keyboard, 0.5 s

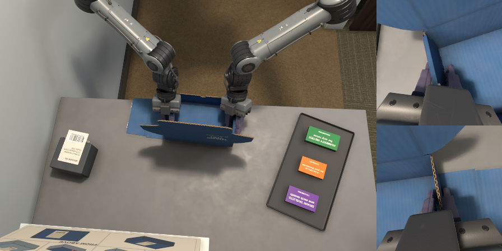R -138 1083 400, -5 85 -53, -100 0 9, 18. L 101 1067 376, -5 80 -60, -81 32 49, 29. Base. Camera 1903, -5 94 34, 100 6 0

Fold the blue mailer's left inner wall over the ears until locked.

L> f4 s1 x4
